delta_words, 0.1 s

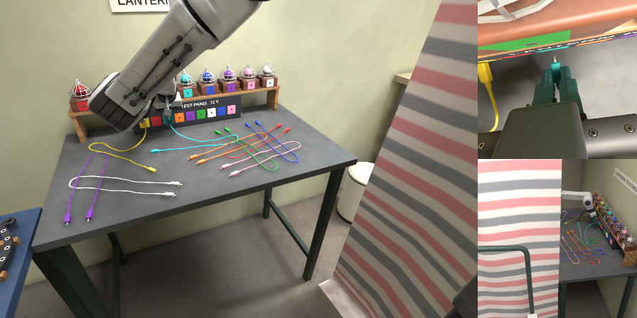R -270 431 901, -15 92 36, 92 0 39, 11. Base. Camera 1309, 1 56 83, 100 -1 0

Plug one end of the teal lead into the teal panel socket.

R left 2 away 6 close 11 B500500500
